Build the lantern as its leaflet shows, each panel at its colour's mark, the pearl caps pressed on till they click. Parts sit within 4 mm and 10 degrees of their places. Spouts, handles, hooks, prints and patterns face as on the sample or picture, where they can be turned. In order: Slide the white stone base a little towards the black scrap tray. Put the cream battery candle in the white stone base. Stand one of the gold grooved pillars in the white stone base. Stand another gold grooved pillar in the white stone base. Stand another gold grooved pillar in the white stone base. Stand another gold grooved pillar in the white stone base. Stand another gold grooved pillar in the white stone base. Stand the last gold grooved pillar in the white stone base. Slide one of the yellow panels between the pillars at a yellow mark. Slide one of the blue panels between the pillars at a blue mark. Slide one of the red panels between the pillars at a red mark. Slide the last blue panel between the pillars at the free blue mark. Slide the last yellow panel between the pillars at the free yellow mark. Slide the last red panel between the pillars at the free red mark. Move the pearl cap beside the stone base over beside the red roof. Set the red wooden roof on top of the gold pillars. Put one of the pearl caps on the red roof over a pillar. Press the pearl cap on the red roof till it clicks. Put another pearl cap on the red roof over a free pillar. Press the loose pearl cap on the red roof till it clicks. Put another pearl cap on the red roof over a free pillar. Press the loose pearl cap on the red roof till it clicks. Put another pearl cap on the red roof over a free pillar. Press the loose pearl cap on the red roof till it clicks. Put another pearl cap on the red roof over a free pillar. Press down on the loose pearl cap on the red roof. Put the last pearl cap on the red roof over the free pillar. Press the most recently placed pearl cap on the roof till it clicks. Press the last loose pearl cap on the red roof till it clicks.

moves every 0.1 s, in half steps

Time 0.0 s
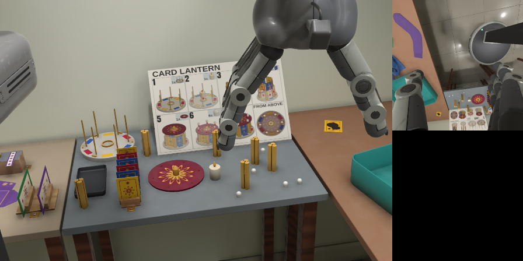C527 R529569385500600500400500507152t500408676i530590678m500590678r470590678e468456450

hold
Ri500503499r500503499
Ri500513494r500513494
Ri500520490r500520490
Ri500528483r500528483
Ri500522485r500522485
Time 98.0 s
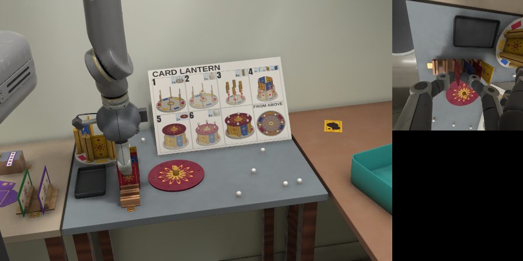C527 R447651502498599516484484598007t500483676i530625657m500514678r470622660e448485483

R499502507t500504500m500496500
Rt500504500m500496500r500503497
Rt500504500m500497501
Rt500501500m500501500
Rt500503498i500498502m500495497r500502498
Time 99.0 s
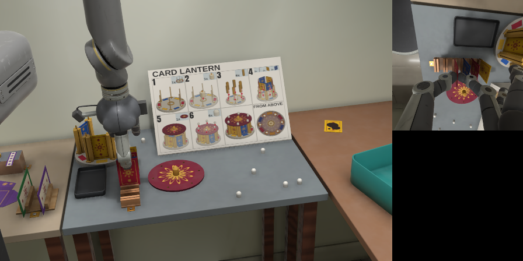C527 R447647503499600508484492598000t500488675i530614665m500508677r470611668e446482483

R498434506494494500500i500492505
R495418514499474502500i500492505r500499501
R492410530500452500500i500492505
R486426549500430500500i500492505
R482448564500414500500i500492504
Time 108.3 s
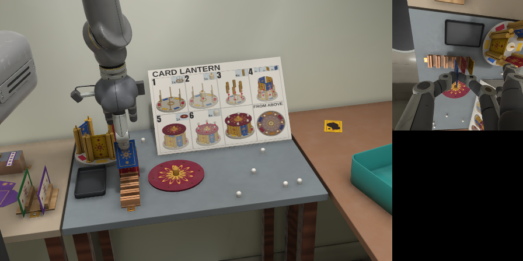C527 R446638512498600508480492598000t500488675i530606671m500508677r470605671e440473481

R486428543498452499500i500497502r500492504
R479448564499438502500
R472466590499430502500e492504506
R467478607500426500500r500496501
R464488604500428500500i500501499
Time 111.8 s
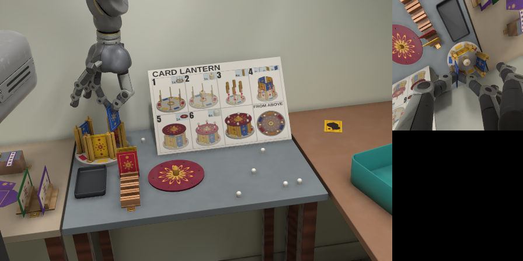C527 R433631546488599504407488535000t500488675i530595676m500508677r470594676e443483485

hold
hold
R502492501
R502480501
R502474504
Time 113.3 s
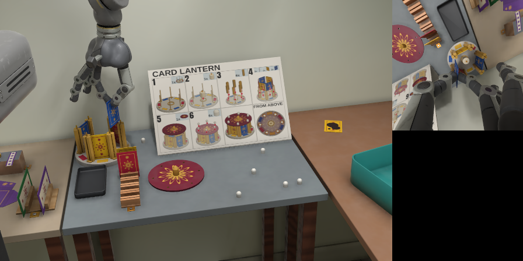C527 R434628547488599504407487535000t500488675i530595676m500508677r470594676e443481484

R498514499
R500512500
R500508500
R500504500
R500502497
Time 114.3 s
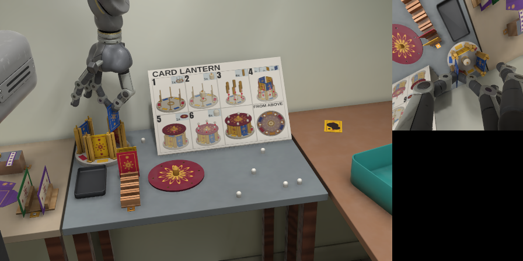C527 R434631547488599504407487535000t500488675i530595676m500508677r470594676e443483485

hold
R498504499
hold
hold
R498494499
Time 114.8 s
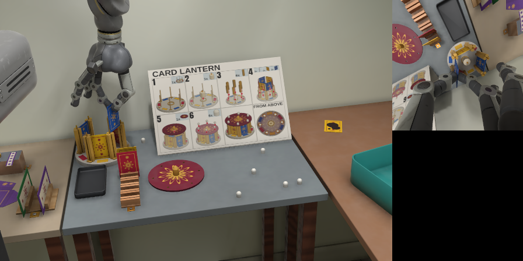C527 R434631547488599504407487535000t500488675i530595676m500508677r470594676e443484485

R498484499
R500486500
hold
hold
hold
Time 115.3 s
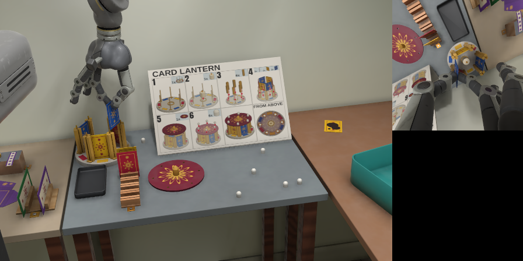C527 R434629547488599504407487535000t500488675i530595676m500508677r470594676e443482484

R498504499498500499500
R500508497
R500508500
R502506501
hold
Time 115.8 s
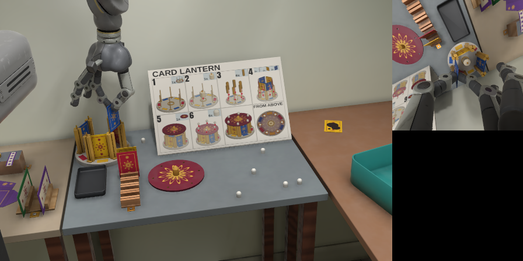C527 R434631547488599503407488535000t500488675i530595676m500508677r470594676e443483485

R500502503
R499502502
R500502497
R500502497
R500504500501500498500
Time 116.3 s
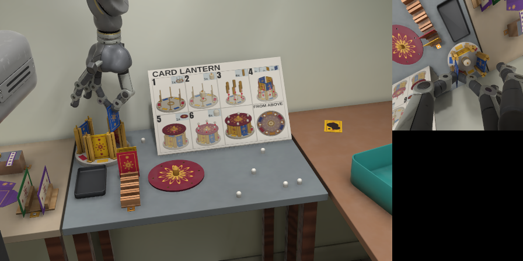C527 R434631547489599503407488535000t500488675i530595676m500508677r470594676e443483485

hold
hold
hold
R500522500
R500546500502500504500
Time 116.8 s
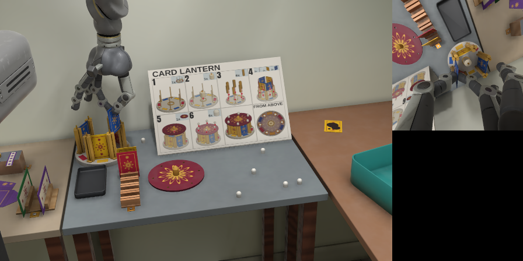C527 R433635547489599503407488535000t500488675i530595676m500508677r470594676e442485486

R503560497506500521500e559558496
R507558498512500535500e598570477
R510546498515500532500e594566471
R506534500511500521500e569550473
R500526500505500510500
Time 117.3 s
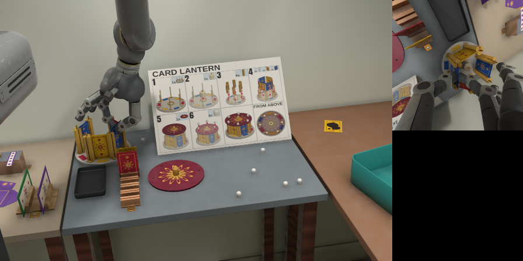C527 R434647547467594511412466533000t500488675i530595676m500508677r470594676e460501482

R498522499502500504500
R500512500
hold
hold
hold
hold
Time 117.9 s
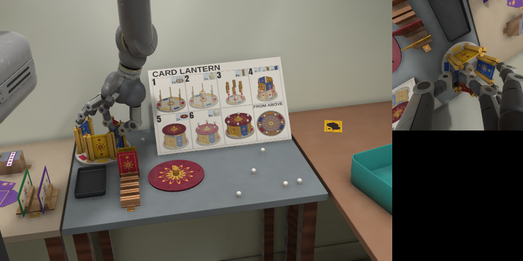C527 R434650547467594512412465533000t500488675i530595676m500508677r470594676e462504481

Rt500504498m500493497
Rt500501500m500499500
Rt500499500m500501500
R500498500t500497500m500502500
R500478500500504500500t500496500m500503499
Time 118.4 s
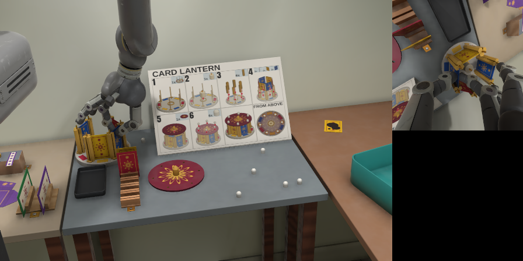C527 R434649546467594512413465533001t500486675i530595676m500511678r470594676e462504481

R500458497500514500500t500496500
R504456493498538499500i500505497m500503500r500506498
R505468486497564497500i500516491m500503501r500518491
R503480484497580497500t500499500i500517491r500520489
R503484481497586497500i500521487m500502501r500518488
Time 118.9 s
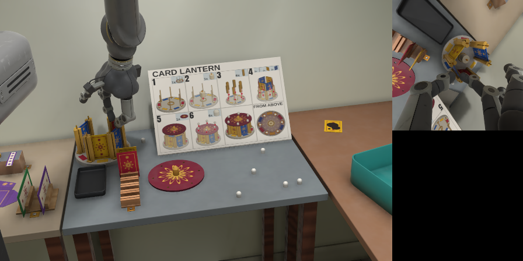C527 R435640544478594525441467574008t500483675i530611668m500515678r470612667e458489480

R504488480497586497500t500499500i500515489r500514490
R505490483495586496500i500510492r500510492
R505494483494588498500i500504496m500501500r500506495
R505494483494588498500i500505496
R506494481496582499500
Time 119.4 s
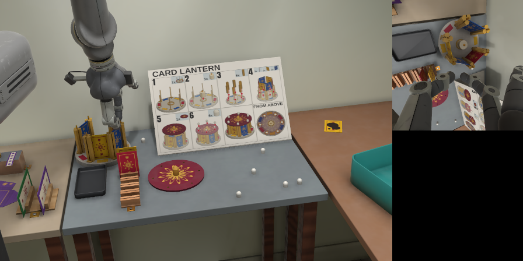C527 R438638539503596529515471594010t500482675i530623659m500516678r470624658e438479485

R506496481496578499500r500501499
R506500478496572499500i500501499
R505498483496566499500
R506500484496562502500
R505500486497564500500e357536505
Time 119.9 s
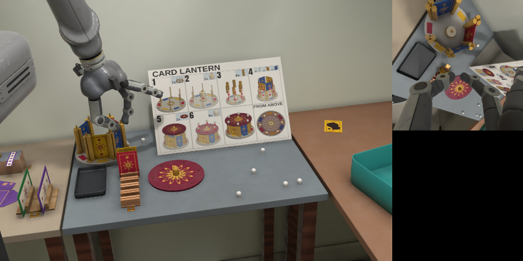C527 R440637533518597518571475565011t500482675i530625657m500516678r470625657e407479488

R506504484497568500500e357552500
R506504484496572502500
R503504487497578503500
R505504488499584502500
R506506490499588502500
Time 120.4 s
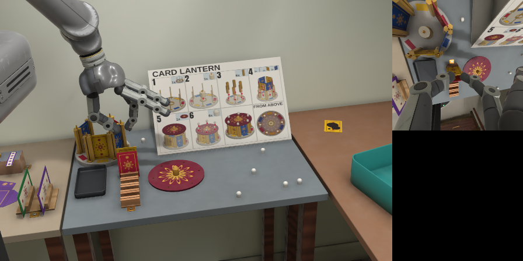C527 R442638528522598500598478499011t500482675i530625657m500516678r470625657e375496487

R508506491499588504500
R508506491502588504500
R508506491502588504500e506538508
R507508492502586504500e515534510
R507508492502586504500e518530510
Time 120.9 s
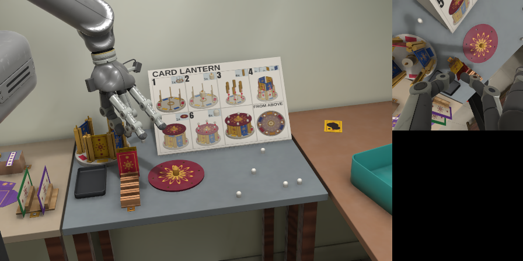C527 R443640526512598486565482426011t500482675i530625657m500516678r470625657e373510488

R505510494503586503500e516530509
R505510494503576503500e519522509
R504514495502558501500
R504512495502538501500
R501506498502518501500
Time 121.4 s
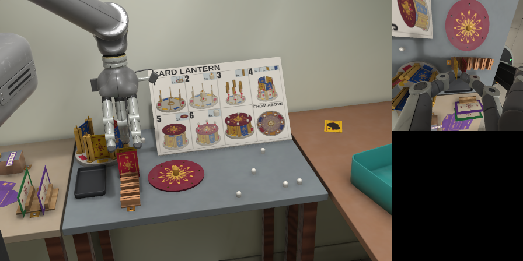C527 R444643525502599484515484402011t500482675i530625657m500516678r470625657e377516490

hold
hold
R500512500
R501524498500498497500
R501528498
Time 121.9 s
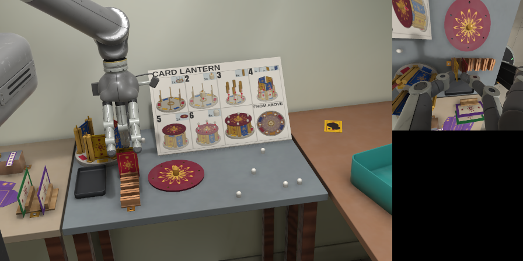C527 R444646524503599484515484402011t500482675i530625657m500516678r470625657e378518491

R498526499
R500524500
R500522500
R500512500
hold
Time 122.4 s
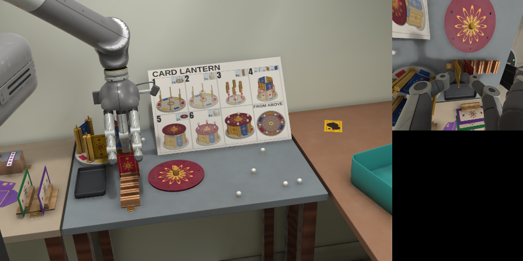C527 R444651524503599484515484402010t500482675i530625657m500516678r470625657e378522491

hold
R501500496t500503500m500497500
R501500493t500504500m500496500
Rm500496501
Rt500504501m500497501
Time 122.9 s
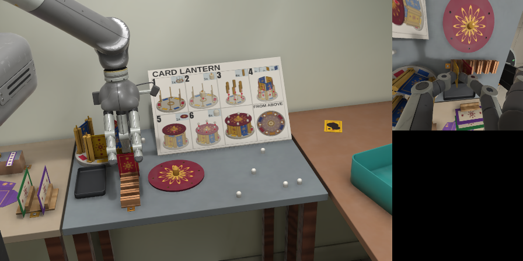C527 R444651523503599484515484402002t500486675i530625657m500511678r470625657e378522491

Rt500504500m500496500
Rt500504500m500496500
Rt500501500m500497499
R500498500502500501500t500504498i500497503m500492496r500497503
R501486498510500504500t500507496i500493506m500487493r500493506
R500470497517502505500t500509496i500493506m500486493r500493506
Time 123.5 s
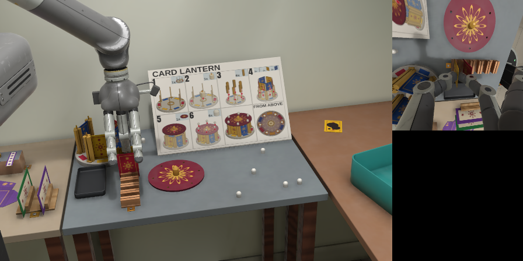C527 R444650524502599488516487402000t500488676i530622659m500508678r470622659e378519491

R500452497513502503500t500509496i500492506r500492506
R496438505i500492506r500492506
R486420522i500492506r500492506e475452486
R473410540498500499500i500492505r500492505
R456420562i500492505r500492505
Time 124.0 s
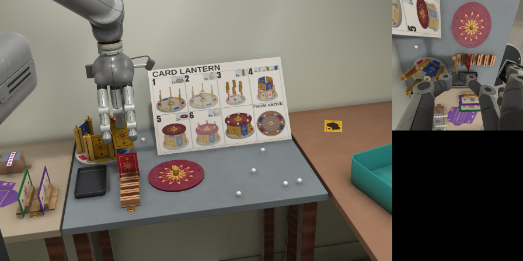C527 R441631528501600494515494401000t500488675i530610668m500508677r470610668e374505488

R443438583i500492505r500492505
R437460599i500492505r500492505
R435478605
R437498599
R445510590
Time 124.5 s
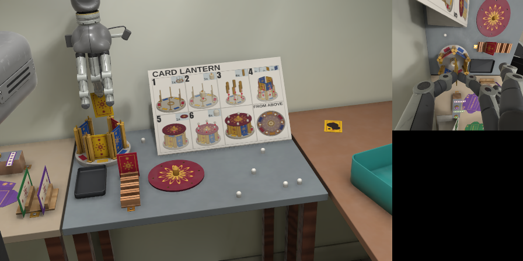C527 R424622554501600492515492401000t500488675i530600675m500508677r470600675e372508488

R459518568
R476520543
R490514521
hold
hold
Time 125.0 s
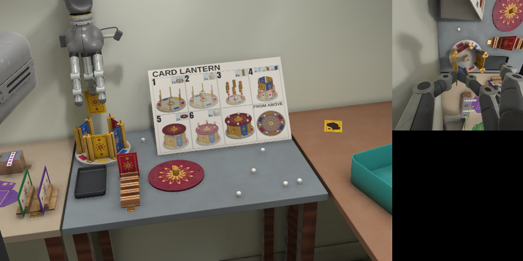C527 R418625564501600493515493401000t500488675i530600675m500508677r470600675e376515490

hold
R504500498500498503500
R508502497500496506500
R510506498500496506500
R507510498499498504500
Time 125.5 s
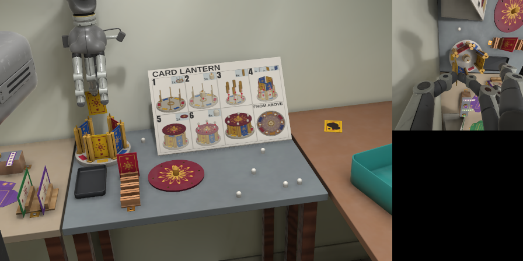C527 R419626564498600493517494402000t500488675i530600675m500508677r470600675e378514491

R504514498
R501514498
R498512499
R500510500
R500506500
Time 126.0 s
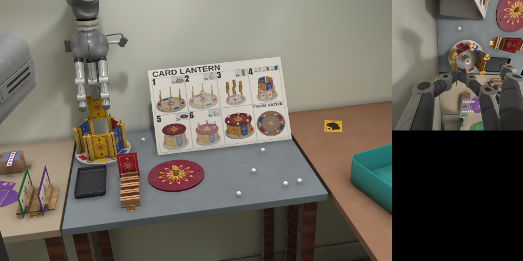C527 R420629564497600492518493402000t500488675i530600675m500508677r470600675e379517491

R500502500
hold
hold
R500512503
R499524504
R499532504
